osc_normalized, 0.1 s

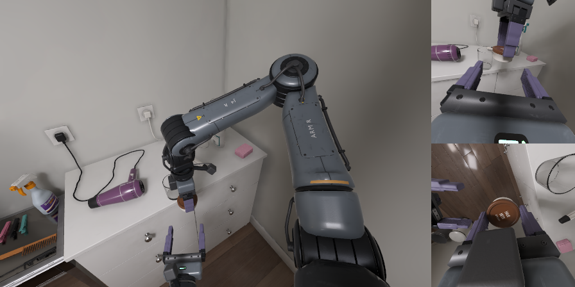R 381 -405 991, 0 0 -100, 57 -82 0, 70. L 347 -314 963, 34 -94 0, -94 -34 0, 84. Head -74 37. Camera 184 -83 1508, 22 -76 -61, -96 -28 0

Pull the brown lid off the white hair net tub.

[0.000, 0.000, 0.000, 0.000, 0.000, 0.000, -0.30, 0.013, -0.041, 0.000, 0.000, 0.000, 0.000, -0.70, 0.000, 0.000]
